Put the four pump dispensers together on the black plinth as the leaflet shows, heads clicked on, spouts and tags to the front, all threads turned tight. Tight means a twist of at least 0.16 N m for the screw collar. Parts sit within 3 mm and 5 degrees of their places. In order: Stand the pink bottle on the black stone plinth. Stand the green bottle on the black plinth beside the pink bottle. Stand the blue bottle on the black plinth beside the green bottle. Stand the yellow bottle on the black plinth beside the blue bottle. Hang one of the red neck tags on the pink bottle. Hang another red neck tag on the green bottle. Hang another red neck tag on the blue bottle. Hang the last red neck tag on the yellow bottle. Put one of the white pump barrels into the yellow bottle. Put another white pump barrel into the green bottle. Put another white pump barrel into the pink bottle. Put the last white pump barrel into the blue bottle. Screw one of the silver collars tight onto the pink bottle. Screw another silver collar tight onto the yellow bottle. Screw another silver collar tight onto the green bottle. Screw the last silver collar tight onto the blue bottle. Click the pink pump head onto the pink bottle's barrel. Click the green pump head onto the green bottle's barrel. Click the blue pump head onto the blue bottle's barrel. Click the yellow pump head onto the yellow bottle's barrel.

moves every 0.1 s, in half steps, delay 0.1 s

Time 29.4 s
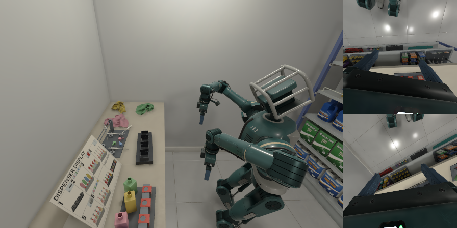C530 R558644486500600500475500403110e600605546 L553662395499600501476501403110e586586330

hold
R500494500 L500494500
R500480500e500482500 L500480500e500482500
R500464500e500464500 L500464500e500464500
R500454500e500454500 L500456500e500454500
R500458500e500458500 L500458500e500456500
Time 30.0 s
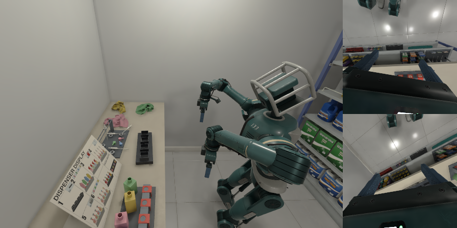C530 R558639486500600500475500403110e600601546 L553656395499600501476501403110e586582330

R500468500e500464500 L500468500e498462501
R500484500 L500484500e497480499
hold
hold
hold
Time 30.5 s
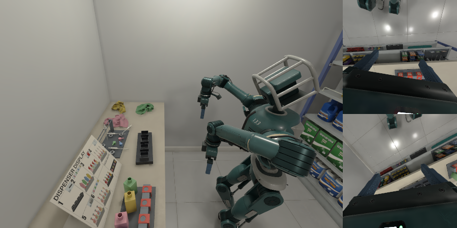C530 R558633486500600500475500403110e600594546 L553651395499600501476501403110e586575330

hold
hold
B504498499
B513493496
B524487492
B534481489
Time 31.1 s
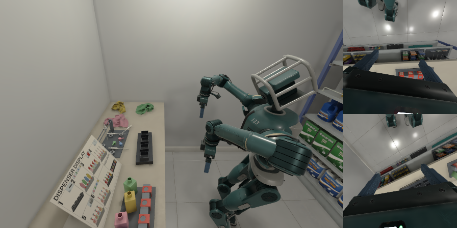C530 R556633489500600500475500403110e599594548 L550651398499600501475501403110e584575332

B542476487
R498502501 B548472485
B554469483
B557467482
B558467482
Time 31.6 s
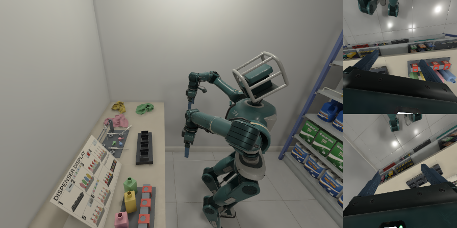C530 R539633514500600500469500405110e586594568 L528651424499600501470501405110e560575354

B558467482
B556468483
B551471484
B545474486
B538478488
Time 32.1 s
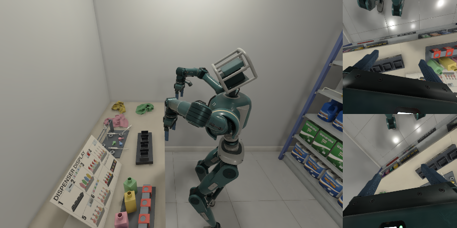C530 R520633545500600500463500407110e570594597 L503651455500600501464500407110e530575384

B530483490
B520489493
B510495497
hold
hold
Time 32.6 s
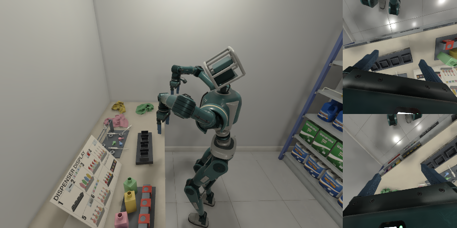C530 R513633557500600500461500408110e564594610 L494651468500600501462500408110e517575399

hold
hold
L492502477500480500500
L484502449500458500460
L476506430500438500460
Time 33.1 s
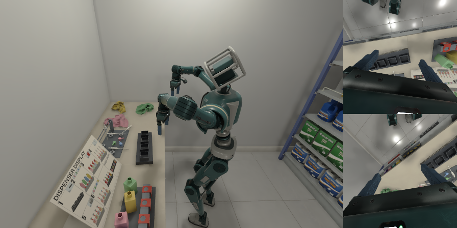C530 R513633557500600500461500408110e564594610 L494651466499600501466500406110e518576397

L473512425500426500460
L474514426499420498460
L476514430499420498460
L476512432497420499461
L478512436497418499500
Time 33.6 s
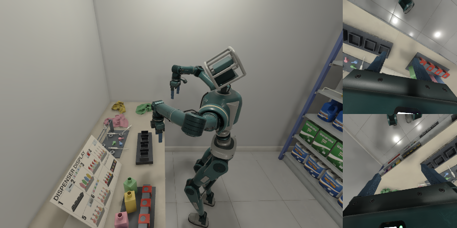C530 R513633557500600500461500408110e564594610 L486654445500600501538501408067e526586383

L477510439498418501500
L480510442498420501500e529500486
L480510442497420499500
L481510444497420499500
L481510444498418501500
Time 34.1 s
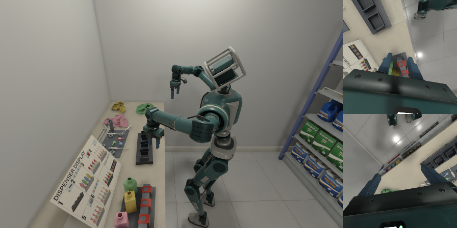C530 R513633557500600500461500408110e564594610 L480657429500600501591500458041e534589378

L481510444498418501500
L482510445499420498500
L481508448499420498500
L480508446498420501500
L482510445498420501500
